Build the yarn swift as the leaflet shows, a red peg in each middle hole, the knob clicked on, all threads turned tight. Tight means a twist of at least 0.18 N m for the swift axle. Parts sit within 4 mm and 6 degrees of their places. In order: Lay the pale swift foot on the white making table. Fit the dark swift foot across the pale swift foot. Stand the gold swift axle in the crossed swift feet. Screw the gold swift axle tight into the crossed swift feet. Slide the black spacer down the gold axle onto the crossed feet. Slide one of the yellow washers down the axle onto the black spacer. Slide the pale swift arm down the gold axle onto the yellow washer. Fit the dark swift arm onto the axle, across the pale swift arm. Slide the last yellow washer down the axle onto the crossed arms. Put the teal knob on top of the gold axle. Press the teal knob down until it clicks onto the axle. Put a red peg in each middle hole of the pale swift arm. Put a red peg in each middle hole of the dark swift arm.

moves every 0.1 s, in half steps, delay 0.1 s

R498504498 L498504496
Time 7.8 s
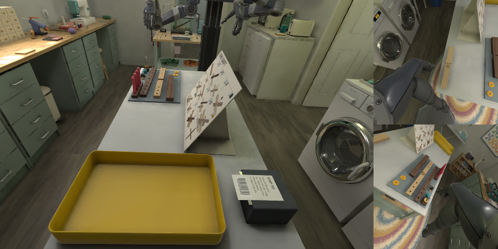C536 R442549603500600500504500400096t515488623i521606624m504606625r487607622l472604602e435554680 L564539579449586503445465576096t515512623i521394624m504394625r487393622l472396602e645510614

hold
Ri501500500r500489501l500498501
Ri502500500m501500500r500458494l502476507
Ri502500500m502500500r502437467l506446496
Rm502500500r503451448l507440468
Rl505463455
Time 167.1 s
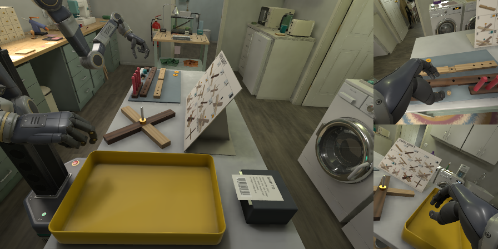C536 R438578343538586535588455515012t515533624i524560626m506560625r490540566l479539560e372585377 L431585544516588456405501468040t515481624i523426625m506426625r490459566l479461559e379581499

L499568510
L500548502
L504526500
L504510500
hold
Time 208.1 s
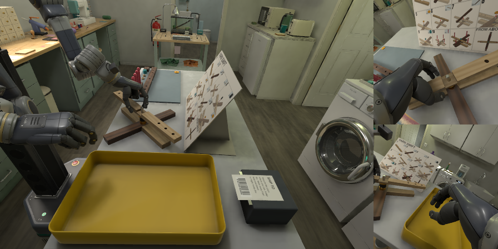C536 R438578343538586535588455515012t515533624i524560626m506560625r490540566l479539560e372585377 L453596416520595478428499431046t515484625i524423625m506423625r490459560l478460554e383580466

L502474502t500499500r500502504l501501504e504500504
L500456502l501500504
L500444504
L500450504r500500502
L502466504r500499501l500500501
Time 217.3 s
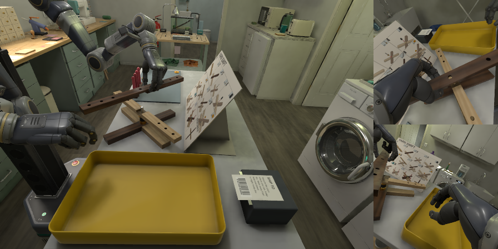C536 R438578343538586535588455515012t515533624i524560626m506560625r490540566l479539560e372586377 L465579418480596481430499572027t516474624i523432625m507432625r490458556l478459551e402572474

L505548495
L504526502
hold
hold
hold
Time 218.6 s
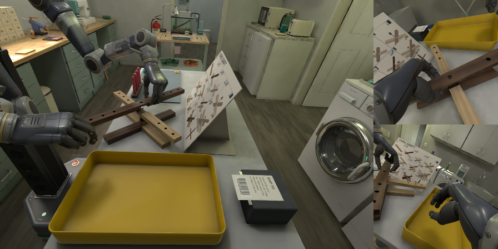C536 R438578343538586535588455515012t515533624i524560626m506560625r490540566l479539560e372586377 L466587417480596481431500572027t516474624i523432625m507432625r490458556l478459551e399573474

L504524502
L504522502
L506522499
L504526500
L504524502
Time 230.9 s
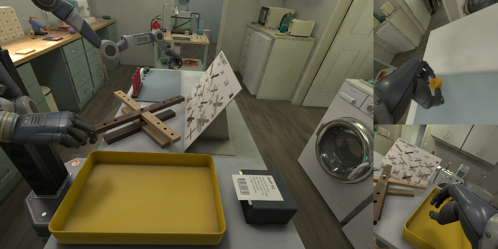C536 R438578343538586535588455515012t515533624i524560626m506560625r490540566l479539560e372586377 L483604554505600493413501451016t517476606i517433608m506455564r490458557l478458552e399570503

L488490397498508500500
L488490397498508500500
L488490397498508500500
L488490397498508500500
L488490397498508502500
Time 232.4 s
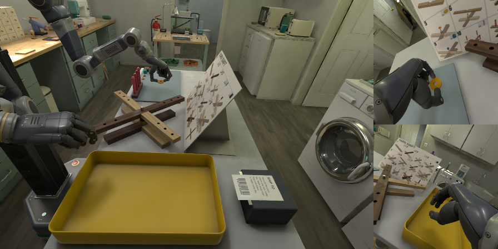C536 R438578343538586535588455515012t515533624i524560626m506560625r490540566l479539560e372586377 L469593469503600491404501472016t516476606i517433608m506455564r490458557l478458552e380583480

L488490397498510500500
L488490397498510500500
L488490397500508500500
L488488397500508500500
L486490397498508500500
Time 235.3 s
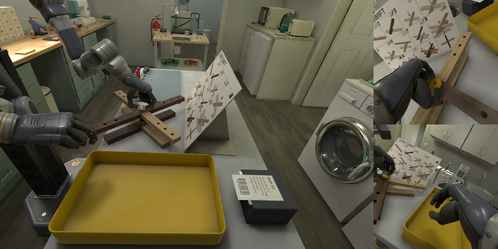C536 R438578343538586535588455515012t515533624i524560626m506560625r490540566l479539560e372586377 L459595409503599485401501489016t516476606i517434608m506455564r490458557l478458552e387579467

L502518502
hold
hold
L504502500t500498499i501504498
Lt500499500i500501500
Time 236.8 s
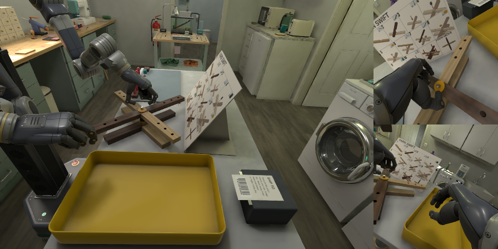C536 R438578343538586535588455515012t515533624i524560626m506560625r490540566l479539560e372586377 L459589409503599485401501489028t516483607i516423608m506456573r490459562l479461556e389578466

Lr500500502l500500502
Lr500500502
hold
Lt501502504i500497505m500500504r500501501
Lt502509512i501488514m499496522r500501501
Lt501518516i504478516m499473543l501500501
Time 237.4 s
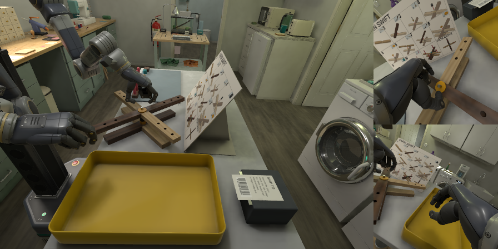C536 R438578343538586535588455515012t515533624i524560626m506560625r490540566l479539560e372586377 L459589410503599485401501488034t517486612i516417615m506457582r490460565l478461559e389578466

Lt498523511i505478509m500448544
Lt499518505i506490503m501445526
Lt499511500i504495499m501464506
Lt499504499m501484499
hold
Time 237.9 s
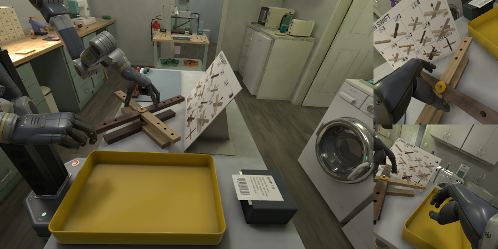C536 R438578343538586535588455515012t515533624i524560626m506560625r490540566l479539560e372586377 L459589410503599485401501489096t516511623i523398625m506396625r490460566l479461559e389578466

L504500500t499496501i501502500m500505500
L504486502t500488502i501510500m500513501
L503470508t500484501m500513500
L498456530498500500500m500512500
L493452559t500491499i500507499m500512500
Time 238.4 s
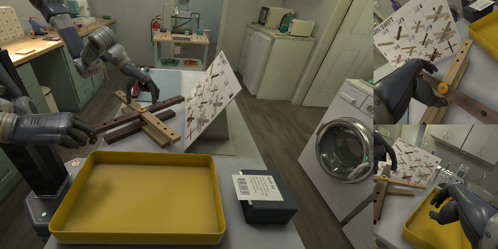C536 R438578343538586535588455515012t515533624i524560626m506560625r490540566l479539560e372586377 L459582412503599484401501488072t515496625i524408626m506409625r490460566l479461559e391577466

L488464588496502502500t500488500i500510500m500512500
L484478605496502502500t500487500i500511500m500512500
L483490611496502500500t500495500i500510500m500505500
L483500611496502500500t500497500i500505500m500504500
L485504611496502500500t500501500i500501500m500501500
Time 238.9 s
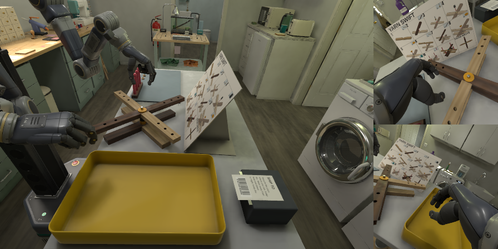C536 R438578343538586535588455515012t515533624i524560626m506560625r490540566l479539560e372586377 L454576439502598480401500490046t515484624i524423626m506423625r490460566l479461559e383582475

L485504611498502500500t500495499i500502499m500503499r500500499l500500499
L485504611498502500500t500498500i500502500m500501500r499500500l499500500
L485504611496502500500t500498500i500502500m500502500l499500500
L483504611496502500500t500494500i499504500m500503500r500499498l500500498
L483504611t499500500i499500500m500499500r500500501l501500500
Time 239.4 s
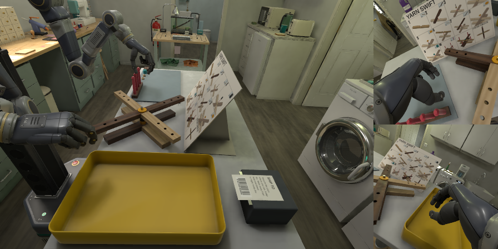C536 R438578343538586535588455515012t515533624i524560626m506560625r490540566l479539560e372586377 L449576469502597476400500492039t515480624i524426625m506427625r490460565l478461559e374585481

L485504611498502500500i500499500l501500501
L485504611496502500500t500503500
L485504613496502500500
L483504613496502500500
L483504611496502500500
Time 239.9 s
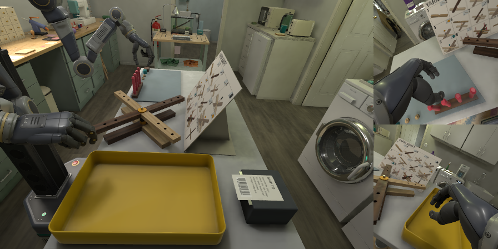C536 R438578343538586535588455515012t515533624i524560626m506560625r490540566l479539560e372586377 L444576499502596473400500494042t515482624i524425625m506424625r490460566l479461560e377584486

L483504611496502500500
L485502611496502500500
L485502613
L483504613496500500500
L483506611496502500500
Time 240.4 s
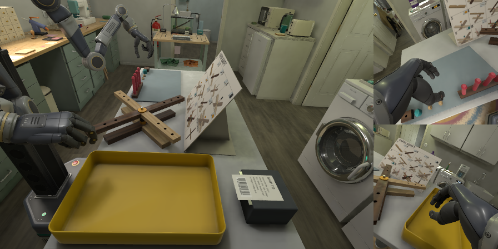C536 R438578343538586535588455515012t515533624i524560626m506560625r490540566l479539560e372586377 L438576529501595469400500495042t515482624i524425625m506424625r490460566l479461560e386579498

L483508611496502500500e506474570
L483516611
L484532605498500500500
L487550592498502500500
L492570567498500500500
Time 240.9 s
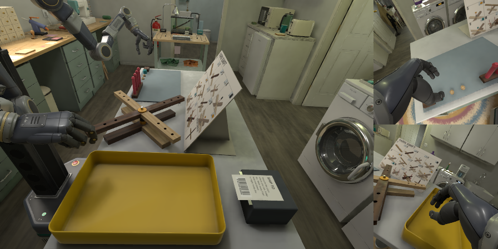C536 R438578343538586535588455516012t515533624i524560626m506560625r490540566l479539560e372585377 L433582558500594466400499497042t515482624i524425625m506424625r490460566l479461560e388571515

L497580541
L500570518
L501550506502500500500
L502528500
hold
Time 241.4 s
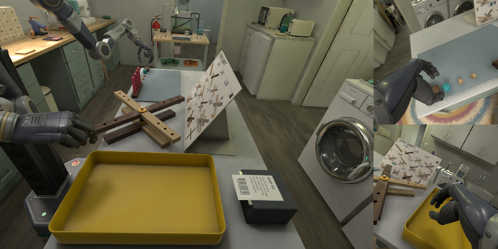C536 R438578343538586535588455515012t515533624i524560626m506560625r490540566l479539560e372585377 L432597563500594465400499497042t515482624i524425625m506424625r490460566l479461560e385572515

hold
L504502500
L504506498
L505518493
L505532489
L504544483
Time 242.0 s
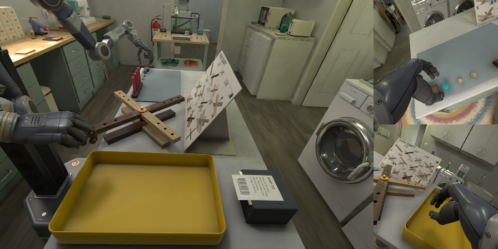C536 R438578343538586535588455515012t515533624i524560626m506560625r490540566l479539560e372585377 L433599562501594466400499497042t515482624i524425625m506424625r490460566l479461560e384574513

L504548483
L502542486
L503532490t500496500i500504500m500504500
L504520496t500495500i500505500m500505500
L504510500i500505500
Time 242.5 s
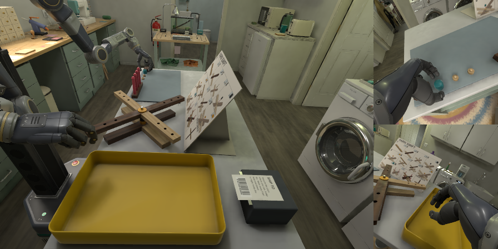C536 R438578343538586535588455515012t515533624i524560626m506560625r490540566l479539560e372585377 L433609558501594466400500497038t515480624i524427625m506427625r490460566l479461560e382576509

Lt500496500i500505500m500505500
Lt500497500i500505500m500505500
Lt500497500i500505500m500505500
Lt500496500i500505500m500505500
Li500505500m500505500
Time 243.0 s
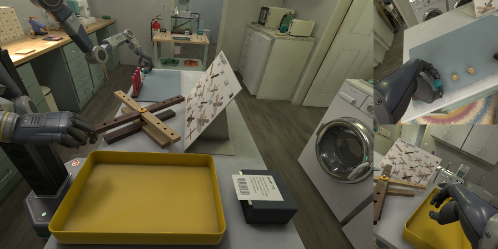C536 R438578343538586535588455515012t515533624i524560626m506560625r490540566l479539560e372585377 L433610558501594466400500497025t515474624i524435625m506434625r490460566l479461560e382576509

L502502500t500501500i500501500m500505500
L502496500t500495499i499503499m500502499r500500499
L502488500t501484496i499507498m500505498r500500497l500500498
L504482502t502476493i499510497m500508496l501500497
L504480502i499511496r500500497
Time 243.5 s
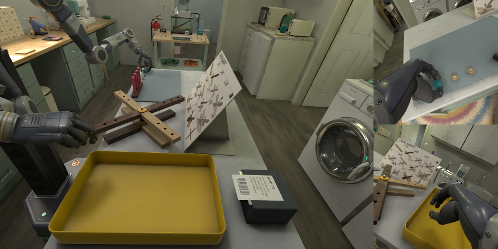C536 R438578343538586535588455515012t515533624i524560626m506560625r490540566l479539560e372585377 L433607558501594466400500497020t515473624i524437625m506437625r490460565l479461558e383576509

L502476502t502478493i498513496m499511495r500500497l501499497
L502470500t502478493r500500497
L504470500t502477492r500500497l500500498
L504476500m500511495r500500497l500500498
L502488502
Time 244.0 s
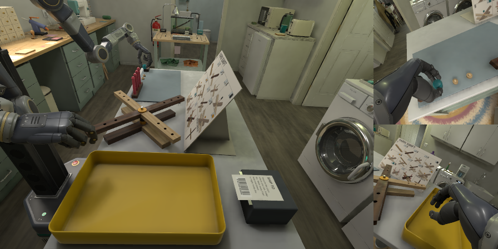C536 R438578343538586535588455515012t515533624i524560626m506560625r490540566l479539560e372585377 L433600558501594466400500497019t515471624i524438625m506437625r490460560l479460555e384575511

Lm500512495r500499497l500499498
Lt503477492l500499498
Lt503476492i497513495
Lr500499499l500499499
hold
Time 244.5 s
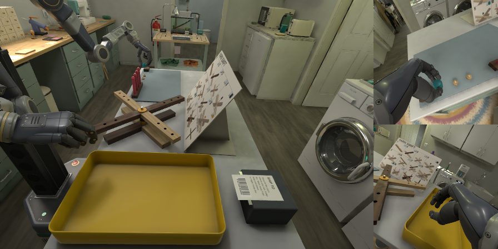C536 R438578343538586535588455515012t515533624i524560626m506560625r490540566l479539560e372585377 L433598558501594466400500497019t515471624i524438625m506437625r490459557l478459552e384575511

hold
L502502502r500498499
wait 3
L504486500
L504466498
L505442491
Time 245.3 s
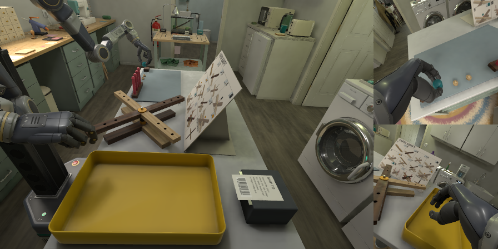C536 R438578343538586535588455515012t515533624i524560626m506560625r490540566l479539560e372585377 L433595558501594466400500497019t515471624i524438625m506437625r490457556l478458551e385574512

L506428479
L510428452500498500500
L515440426500496498500
L519460407498496498500
L520478399498496500500
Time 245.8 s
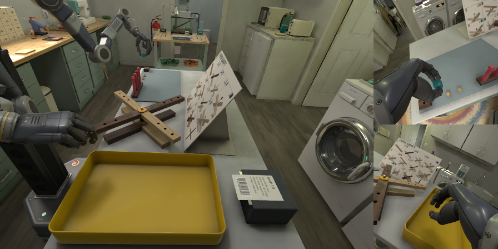C536 R438578343538586535588455515012t515533624i524560626m506560625r490540566l479539560e372585377 L435577543503594466400501495019t515471624i524438625m506437625r490457556l478458551e387576506

L522492397498496500500
L522498395498494498500
L522502395498494498500
L522504395498496500500
L522504397498496500500
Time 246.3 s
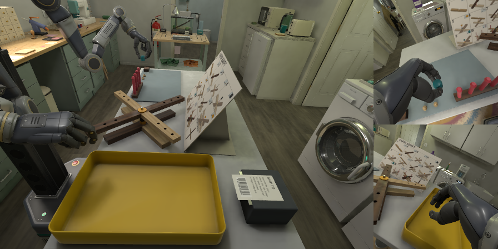C536 R438578343538586535588455515012t515533624i524560626m506560625r490540566l479539560e372585377 L440576514505594466401501490019t515471624i524438625m506437625r490457556l478458551e379583491

L522504397498494498500
L522504395498494498500
L522502395498494498500
L522502397498494498500
L522504397
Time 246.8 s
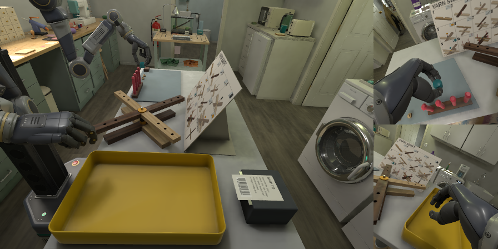C536 R438578343538586535588455515012t515533624i524560626m506560625r490540566l479539560e372585377 L445576485508594465401502484019t515471624i524438625m506437625r490457556l478458551e369585483

L522504395498496498500
L522504395498494498500
L522504397498494500500
L522504397498494500500
L522504395500494498500
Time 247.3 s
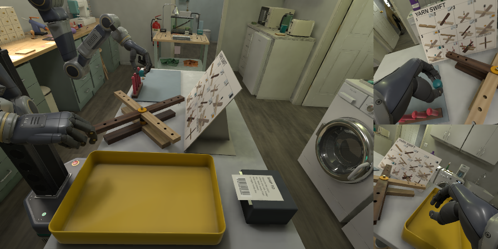C536 R438578343538586535588455515012t515533624i524560626m506560625r490540566l479539560e372585377 L450576456510593465402503480019t515471624i524438625m506437625r490457556l478458551e369585481

L522504395500494498500
L522502395498494498500t504476491m500513494
L522504395
L522508395498496498500
L520514397500494498500
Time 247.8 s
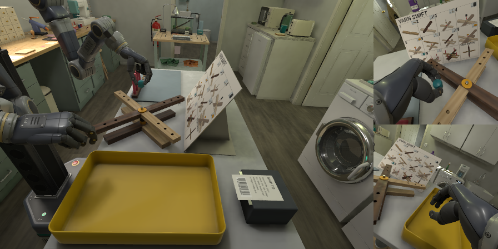C536 R438578343538586535588455515012t515533624i524560626m506560625r490540566l479539560e372585377 L455576427513593465403504475019t516471624i524437625m507437625r490457556l478458551e380583475

L519524407
L517532421500496500500
L512538452
L506538481
L502526498
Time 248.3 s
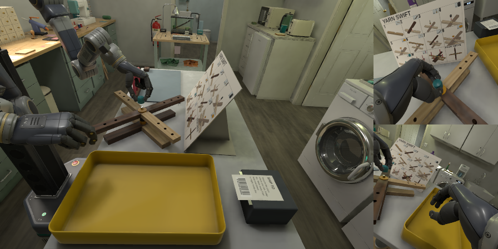C536 R438578343538586535588455515012t515533624i524560626m506560625r490540566l479539560e372585377 L458584410514593466404504472019t516471624i524437625m507437625r490457556l478458551e384581470

L502510500498500498500
hold
hold
L504508504500500498500
L507514505498500496500
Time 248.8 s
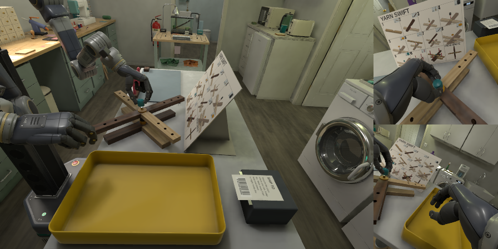C536 R438578343538586535588455515012t515533624i524560626m506560625r490540566l479539560e372585377 L458585410516592465404505472019t516471624i524437625m507437625r490457556l478458551e382581471

L505518505498500496500
L504520504
L504520502
L504516502
Lt501476492
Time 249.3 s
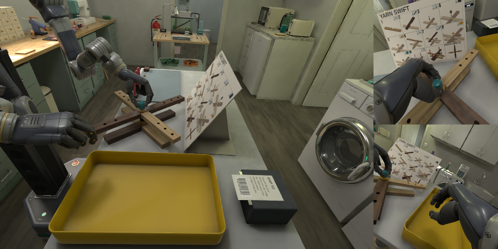C536 R438578343538586535588455515012t515533624i524560626m506560625r490540566l479539560e372585377 L459589410517592464404507472018t517471624i524438625m507438625r490457556l478458551e380582472

L502506502
hold
hold
L504502500t500482494i499510497m499509496
Lt500494499i500503499m500503499
